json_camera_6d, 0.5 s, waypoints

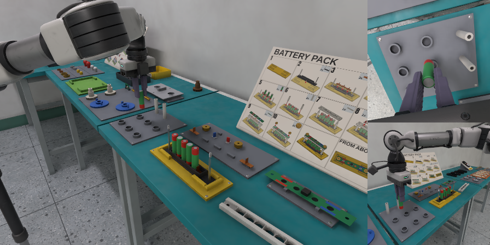R -151 -103 872, 2 89 45, 80 -28 53, 17. Base. Camera 409, -1 -89 -45
{"arm": {"position": [-0.151, -0.103, 0.872], "rotation": [-0.597, -0.356, 0.719, 0.802, -0.283, 0.526], "gripper": 0.017}, "base": [0.000, 0.000, 0.000]}

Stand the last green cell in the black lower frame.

{"arm": {"position": [-0.050, -0.062, 0.704], "rotation": [-0.596, -0.353, 0.721, 0.803, -0.278, 0.527], "gripper": 0.012}, "base": [0.000, 0.000, 0.000]}
